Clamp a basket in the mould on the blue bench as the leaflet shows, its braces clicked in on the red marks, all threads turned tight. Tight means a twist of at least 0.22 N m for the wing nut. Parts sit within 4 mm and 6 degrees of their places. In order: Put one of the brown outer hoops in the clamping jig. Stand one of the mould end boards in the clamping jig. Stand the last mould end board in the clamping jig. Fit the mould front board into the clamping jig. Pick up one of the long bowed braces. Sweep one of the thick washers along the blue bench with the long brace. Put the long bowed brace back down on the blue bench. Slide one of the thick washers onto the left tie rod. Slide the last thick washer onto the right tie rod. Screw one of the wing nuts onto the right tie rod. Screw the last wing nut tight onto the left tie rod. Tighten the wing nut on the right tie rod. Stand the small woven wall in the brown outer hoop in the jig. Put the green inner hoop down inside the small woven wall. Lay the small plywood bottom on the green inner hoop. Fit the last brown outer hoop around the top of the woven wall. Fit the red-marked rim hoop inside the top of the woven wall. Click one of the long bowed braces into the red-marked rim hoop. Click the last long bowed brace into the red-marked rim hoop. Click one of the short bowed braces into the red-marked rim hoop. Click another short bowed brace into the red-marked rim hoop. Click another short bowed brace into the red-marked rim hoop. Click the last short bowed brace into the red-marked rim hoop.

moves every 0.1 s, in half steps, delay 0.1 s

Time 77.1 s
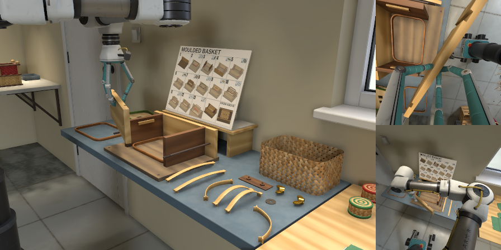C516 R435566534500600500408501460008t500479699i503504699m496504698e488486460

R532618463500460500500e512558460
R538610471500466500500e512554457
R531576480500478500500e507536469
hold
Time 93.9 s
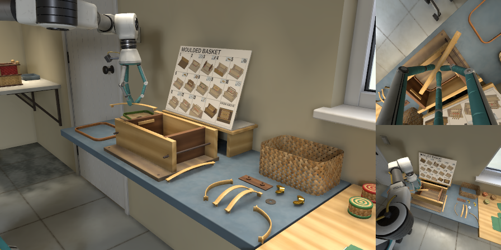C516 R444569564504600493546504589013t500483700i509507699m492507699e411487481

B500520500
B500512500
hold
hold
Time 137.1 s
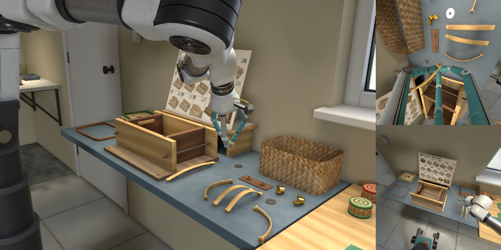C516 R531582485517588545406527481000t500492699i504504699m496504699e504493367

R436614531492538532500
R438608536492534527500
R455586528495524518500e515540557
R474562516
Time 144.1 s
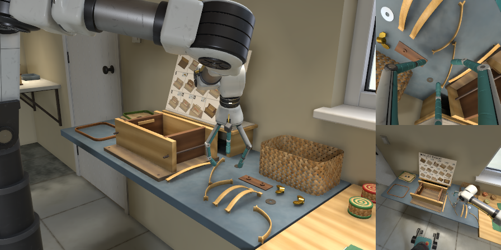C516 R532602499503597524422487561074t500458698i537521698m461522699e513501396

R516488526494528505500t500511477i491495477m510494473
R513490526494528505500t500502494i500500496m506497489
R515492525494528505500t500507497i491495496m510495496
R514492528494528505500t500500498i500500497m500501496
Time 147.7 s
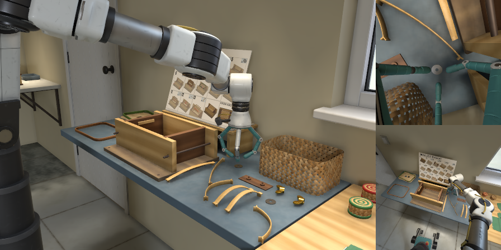C516 R545618526500600500522500598040t500474667i523513667m477513667e505514448

R498538491503500500500e493516510
R497532494e492516512
R496520498
hold
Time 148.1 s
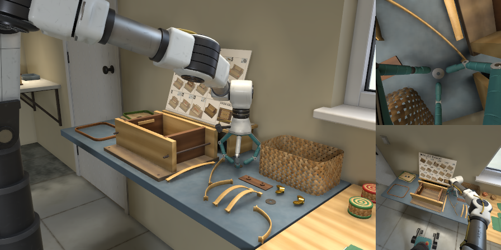C516 R545624525500600501522499598040t500474667i523513667m477513667e504516449

R497500500
Ri500500501
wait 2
Rt500505500i496498500m504497500
hold
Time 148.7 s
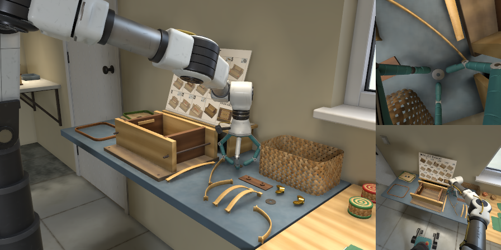C516 R545625525500600501522499598040t500474667i523513667m477513667e504517449

Rt500505500i496498500m504498500
Rt500505500i496497500m504498500
Rt500505500m504498500
Rt500505500i496497500m504498500
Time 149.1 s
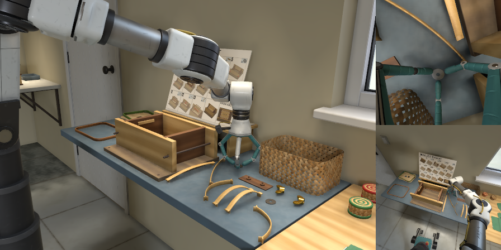C516 R545625526500600501522499598029t500480667i519512667m482511667e504517449

Rt500505500i496497500m504498500
Rt500505500m504498500
Rt500505500i497497500m504498500
Rt500505500i497497500m504498500
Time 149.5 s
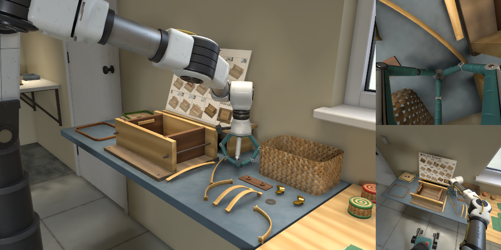C516 R545625525500600501522499598017t500487667i514509667m487508667e504517449

Rt500505501i497497501m504498501
Rt500504501i497498501m504497501
Rt500505501i496498501m503497501
Rt500504500i496498500m504497500
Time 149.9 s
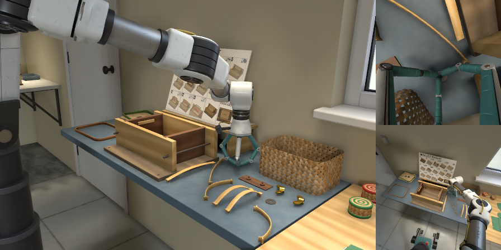C516 R545625525500600501522499598007t500493667i511506667m492505667e504517449

Ri496497500m504497500
Ri496497500m504497500
Ri496497500
Rt500501499i499499500m501499500
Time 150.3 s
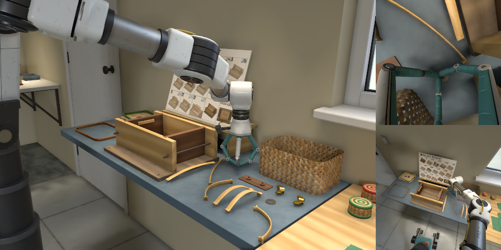C516 R545625525500600501522499598000t500496668i507504667m495503668e504517449

Rt500504498i497498498m504498498
Rt500506496i495497496m506497496
Ri495497497
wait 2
Rt500502498i497498498m503498498
Rt500492499i505503499m495503499
Rt500482500i514508500m486508500
Rt500479501i516510501m483510501
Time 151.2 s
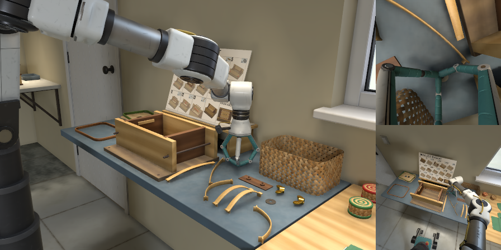C516 R545625525500600501522499598000t500494667i506504666m495503666e504517449

Ri515509502m484509502
Rt500491500i510506501m488506501
Rt500495500i503501500
Rt500496501i499499500m500499500
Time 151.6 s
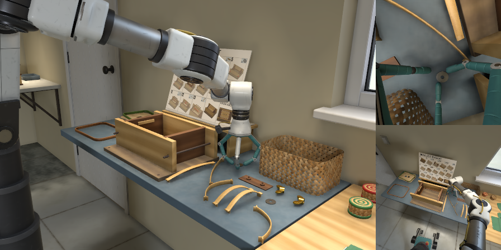C516 R545625525500600501522499598042t500474667i524514668m476514667e504517449

R496490498t500498501m504498500
R499476499i498499500
R500464500t500500501
R500456500t500502500
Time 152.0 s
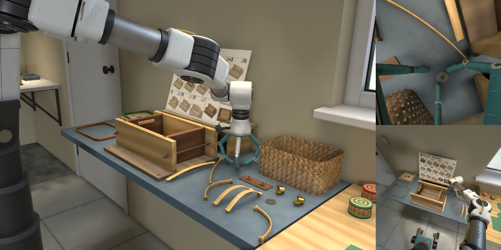C516 R545624525500600501522499598043t500471668i523513667m476513667e504516449

R499464499t500503500
R497476500
hold
hold
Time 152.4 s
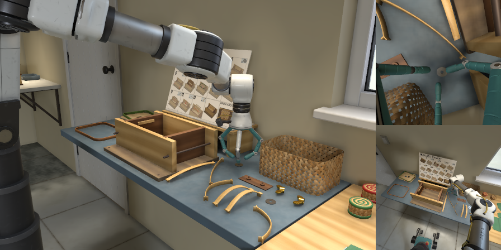C516 R545618525500600501521499598040t500473668i523513667m477513667e506514447

hold
R500512508497500500500
R503528519
R502538520
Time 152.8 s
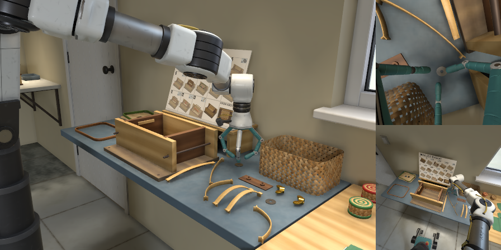C516 R546619526500600500522500598040t500473668i523513667m477513667e505514447

R500532511
R496520501
hold
hold
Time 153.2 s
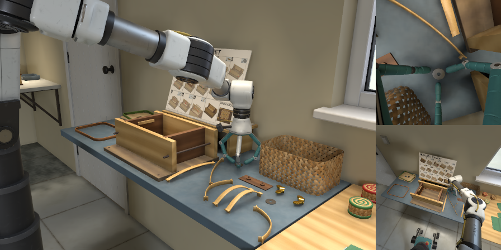C516 R546625528500600500522500598040t500473668i523513667m477513667e501518454

R497498500
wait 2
Rt500505500i496498500m504498500
hold
Rt500505500i496498500m504498500
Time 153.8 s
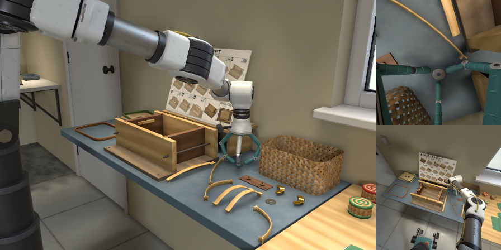C516 R546625528500600500522500598035t500476667i521512667m479512667e501518455

Rt500505500i496498500m504498500
Rt500505500i496498500m504498500
Rt500505500i496497500m504498500
Rt500504500i496497500m504497500
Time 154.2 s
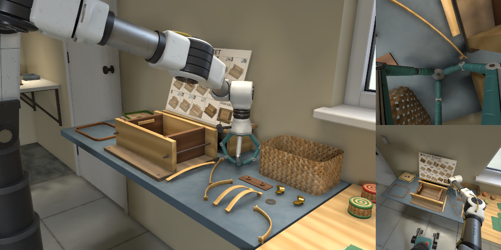C516 R546625528500600500521500598024t500483667i516510667m484510667e501518455

Rt500504500i501500500m500499500
Rt500501500i499499499m501499499
Rt500502498i496498497m504497497
Rt500502498i494497497m506497497
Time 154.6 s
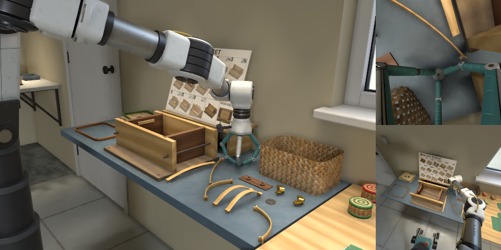C516 R546625528500600500521500598022t500485667i516509667m484509668e501518455

Rt500501499i495498498m505498498
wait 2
R497482500m505498498
R497466497t500502499
R500434489501496499500
R501408475502492496500m506498497e544450435
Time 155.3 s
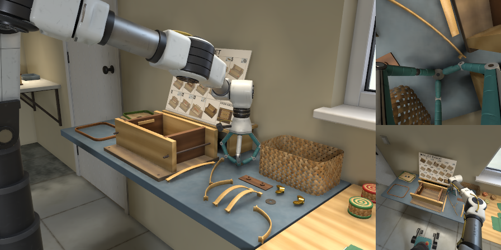C516 R546624528500600500522500598022t500485667i516509667m484509668e502517454

R501386466505488493500e552436414
R497376464506484492500e548434410
R487372465507478490500e541434405
R473374471509470486500i494498498
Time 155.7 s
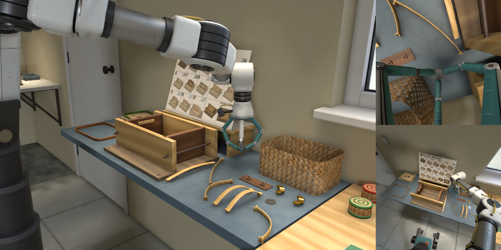C516 R547606524504600502515497599022t500485666i516509667m484509668e510507440

R447388484512458478500t500503499
R419408501514446471500m507498497
R396442525514436462500i494498497
R385470546513430458500
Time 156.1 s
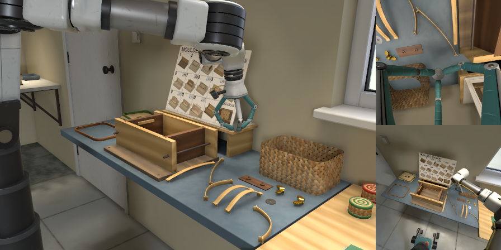C516 R541587521514598511492490599022t500485667i516509668m484509668e515498424

R381488563511428452500e497514508
R384488571506428448500e494514532
R384484574505430444500e492514548
R384484571503434441500
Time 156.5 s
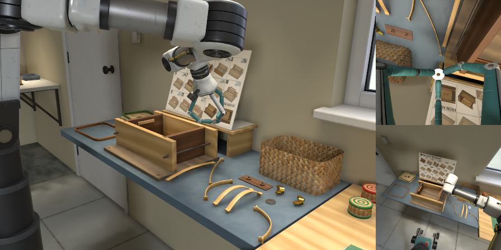C516 R523582531533591527450492586022t500485667i516509668m484509668e515499423

R381488566501440439500
R386492559501448442500
R416496542500466459500
hold
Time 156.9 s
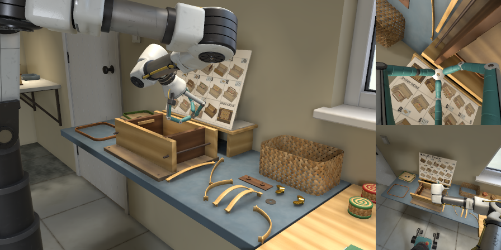C516 R507580542548578541425512565022t500485667i516509668m484510668e512503436

hold
hold
R499498499
hold
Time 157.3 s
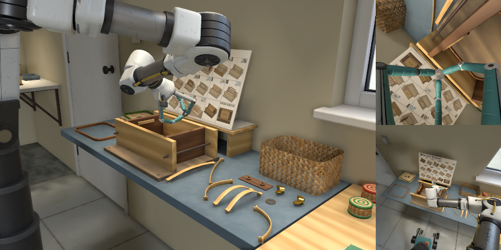C516 R500579547553571546421522557022t500485667i516509668m484510668e510505440

B497502500
B489511500
B478523499
R489494502500500497500 B469534499
